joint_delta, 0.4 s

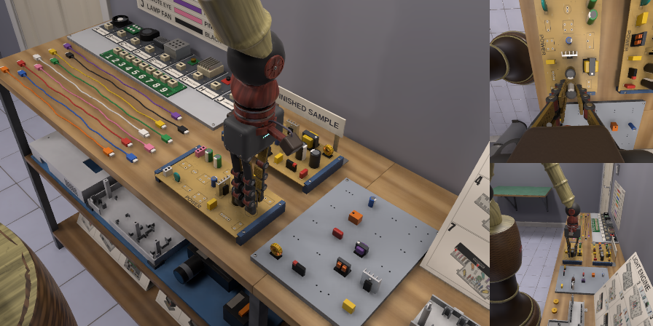R joints 12 21 39 93 0 26 -96, 543 -103 52, 0 0 -100, 99 -11 0, 20. Torso joints 261. Camera 45 -475 668, 60 46 -65, 62 -78 1

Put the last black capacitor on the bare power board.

R500509504495500491500490
